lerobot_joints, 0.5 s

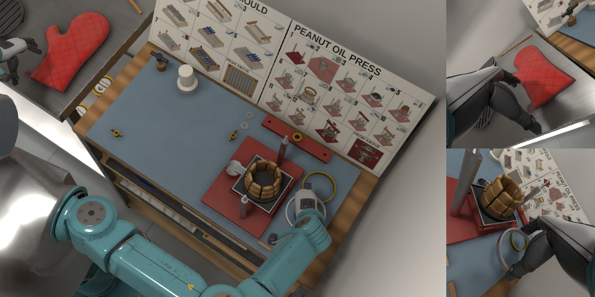R joints 79 106 -97 90 122 -38 -57, 335 -616 124, 3 -12 -99, 94 35 -1, 96, tips 6 -6 123, 23 107 124, 4 107 127. L joints 11 39 -7 134 28 -92 30, 415 281 122, 0 0 -100, -100 0 0, 96, tips 15 12 123, 21 -106 124, 4 -106 125. Torso joints 362. Base. Camera -57 -578 1387, 34 16 -92, 42 -91 -1
{"right_j1.pos": 79.0, "right_j2.pos": 105.8, "right_j3.pos": -96.8, "right_j4.pos": 89.7, "right_j5.pos": 122.2, "right_j6.pos": -37.6, "right_j7.pos": -57.4, "right_grip.pos": 100, "right_thumb_x.pos": 6.3, "right_thumb_y.pos": -5.6, "right_thumb_z.pos": 123.3, "right_index_x.pos": 22.6, "right_index_y.pos": 106.6, "right_index_z.pos": 123.9, "right_middle_x.pos": 3.8, "right_middle_y.pos": 106.6, "right_middle_z.pos": 126.7, "left_j1.pos": 11.0, "left_j2.pos": 38.6, "left_j3.pos": -7.5, "left_j4.pos": 133.6, "left_j5.pos": 27.6, "left_j6.pos": -92.5, "left_j7.pos": 30.3, "left_grip.pos": 100, "left_thumb_x.pos": 15.1, "left_thumb_y.pos": 12.0, "left_thumb_z.pos": 123.1, "left_index_x.pos": 21.2, "left_index_y.pos": -105.7, "left_index_z.pos": 124.2, "left_middle_x.pos": 4.1, "left_middle_y.pos": -106.2, "left_middle_z.pos": 125.3, "t1.pos": 362.4, "forward.pos": 0.0, "left.pos": 0.0, "turn_left.pos": 0.0}

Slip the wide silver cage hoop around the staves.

{"right_j1.pos": 79.8, "right_j2.pos": 108.7, "right_j3.pos": -84.6, "right_j4.pos": 96.1, "right_j5.pos": 114.5, "right_j6.pos": -48.7, "right_j7.pos": -47.3, "right_grip.pos": 86, "right_thumb_x.pos": 6.2, "right_thumb_y.pos": 15.4, "right_thumb_z.pos": 125.6, "right_index_x.pos": 22.1, "right_index_y.pos": 100.3, "right_index_z.pos": 125.9, "right_middle_x.pos": 4.2, "right_middle_y.pos": 90.9, "right_middle_z.pos": 128.4, "left_j1.pos": 11.1, "left_j2.pos": 38.6, "left_j3.pos": -7.4, "left_j4.pos": 133.7, "left_j5.pos": 27.8, "left_j6.pos": -92.6, "left_j7.pos": 30.3, "left_grip.pos": 100, "left_thumb_x.pos": 15.1, "left_thumb_y.pos": 11.9, "left_thumb_z.pos": 123.1, "left_index_x.pos": 21.2, "left_index_y.pos": -105.6, "left_index_z.pos": 124.3, "left_middle_x.pos": 4.1, "left_middle_y.pos": -106.1, "left_middle_z.pos": 125.3, "t1.pos": 361.4, "forward.pos": -0.1, "left.pos": -0.1, "turn_left.pos": 0.0}
